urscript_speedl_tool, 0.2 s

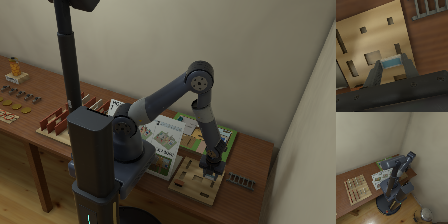R 282 1001 913, 8 98 18, 91 0 -41, 43. Base. Camera 1062, 5 57 82, 100 -8 0

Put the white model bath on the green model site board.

speedl(in_tool([0.230, -0.012, 0.049, 0.00, 0.00, 0.00]), a=5)
rq_move(178)
set_base([0.000, 0.000, 0.00])
